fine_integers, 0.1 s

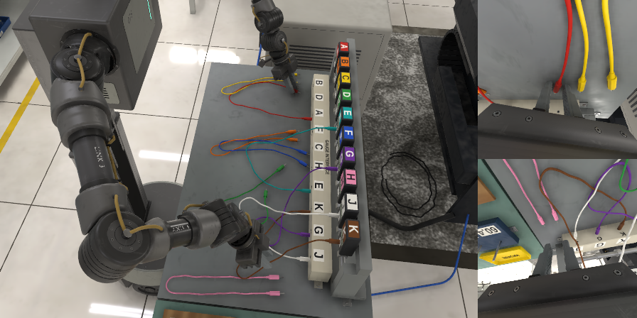R 507 -435 137, 50 0 -87, 0 100 0, 22. L 567 338 18, 45 -22 -87, 45 89 0, 22. Base. Camera 473 -879 1178, -6 59 -81, 99 11 1
50711,-43516,13723,36,26212,-53,2206,56651,33802,1755,6100,25572,-1617,2201,0,0,0

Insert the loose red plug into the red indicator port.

50711,-43526,13705,36,26213,-49,2206,56662,33885,1771,6093,25568,-1603,1,9,0,-3
